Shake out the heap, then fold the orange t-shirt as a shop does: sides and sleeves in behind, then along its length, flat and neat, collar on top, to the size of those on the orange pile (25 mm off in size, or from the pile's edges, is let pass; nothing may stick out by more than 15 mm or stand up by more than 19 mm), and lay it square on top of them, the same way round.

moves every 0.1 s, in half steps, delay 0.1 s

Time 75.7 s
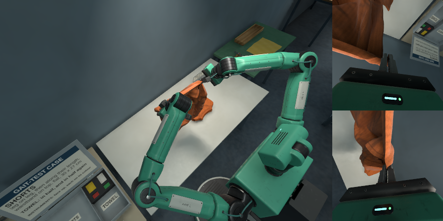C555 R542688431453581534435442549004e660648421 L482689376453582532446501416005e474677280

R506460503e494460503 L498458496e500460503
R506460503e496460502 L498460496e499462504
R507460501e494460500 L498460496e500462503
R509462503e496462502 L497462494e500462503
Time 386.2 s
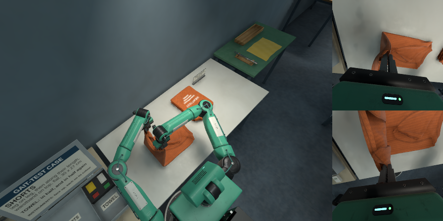C555 R481788370500600500576500565003e554750424 L451790404500600500576500565003e425738315

R491498486 L490498488 B501493500
R488498486 L488498486 B501492500
R485500486 L488498486 B500491500
R487498485 L488498483 B500491500
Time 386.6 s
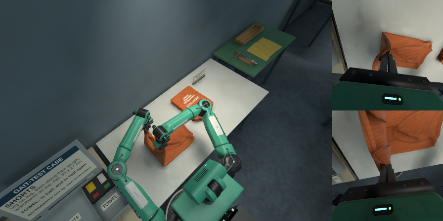C555 R480789370500600500576500565003e553750425 L451790404500600500576500565003e425737315

R490498482 L488496481 B500490500
R487498482 L485498481 B500489500
R484498482 L484498482 B500489500
R482498481 L484498482 B501488500
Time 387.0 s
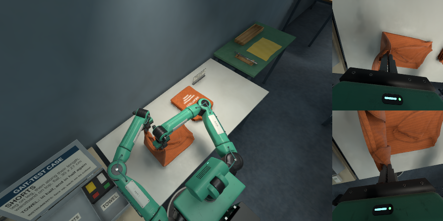C555 R481789370500600500576500565003e552750427 L451790404500600500576500565003e425737315

R482498478 L482498481 B501487500
R484498479 L482498481 B500487500
R484498479 L482498478 B500487500
R482498478 L482496475 B501486500
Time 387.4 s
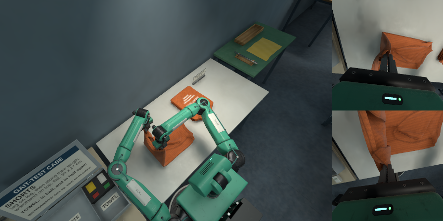C555 R481789370500600500576500565003e550749429 L451790404500600500576500565003e425737314

R479498478 L478498477 B501485500
R478498477 L479500478 B500485500
R481498477 L479498478 B500485499
R481498474 L479496475 B501484499
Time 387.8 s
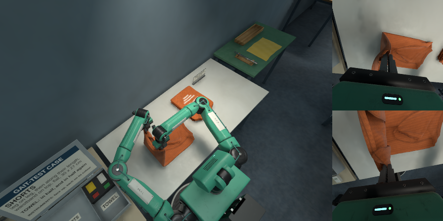C555 R480789370500600500576500565003e549749430 L451790404500600500576500565003e426737314

R479498475 L479496475 B501484500
R478500477 L478498477 B500484500
R478498477 L477498475 B500483500
R478498474 L478498474 B501483500
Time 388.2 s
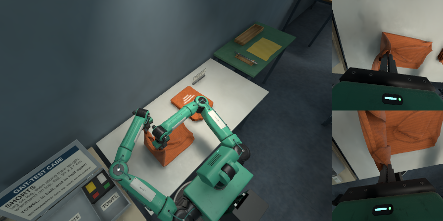C555 R480789369500600500576500565003e548748432 L451790404500600500576500565003e428738314

R479498475 L479498475 B501483500
R477498475 L477498475 B500483500
R478498474 L478498474 B500483500
R478498474 L479496472 B501483500
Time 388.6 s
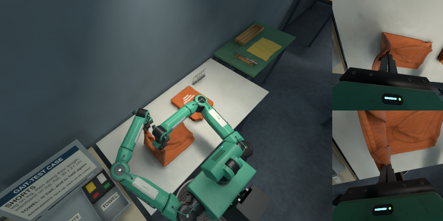C555 R480789369500600500576500565003e547747432 L451790404500600500576500565003e430738313

R478498474 L478496474 B501483500
R477498475 L477498475 B500483500
R479498475 L479500475 B500483500
R481498474 L479498475 B501483500
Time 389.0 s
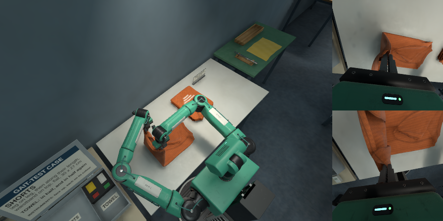C555 R480789369500600500576500565003e547747433 L451790403500600500576500565003e432739313

R479498475 L479496475e492498479 B501483500
R479498478 L478498477e492498479 B501484500
R479498478 L479498475 B500484500
R481498477 L481498477 B500484499
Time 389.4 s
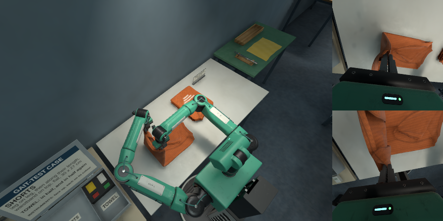C555 R480788369500600500576500565003e547746433 L451790404500600500576500565003e435738312

R482498475 L482498478 B501484500
R481498479 L481498479 B501485500
R481500479499498501500 L481498479 B500485500
R484498479 L482498478 B500486500
